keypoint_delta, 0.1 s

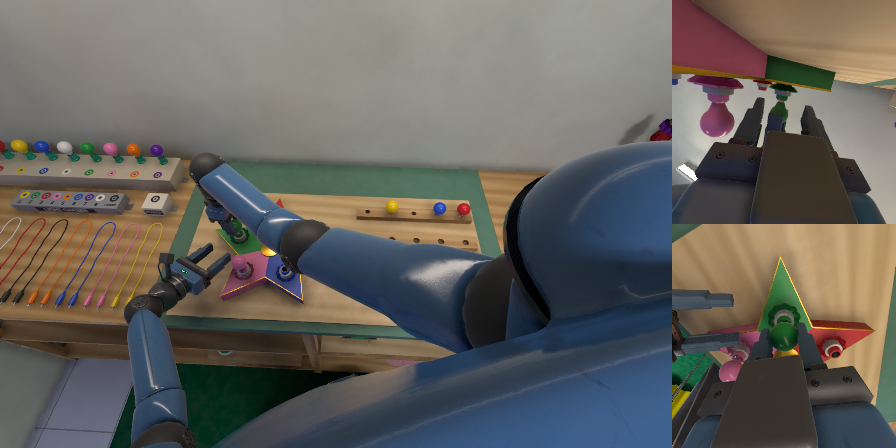R -287 723 484, -1 100 0, 23 0 97, 37. L -330 755 410, 47 31 83, -87 0 49, 54. Base. Camera 1617, 0 83 56, 100 0 0

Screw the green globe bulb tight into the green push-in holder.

R500500500483500519521500481 L500500500 B500500500
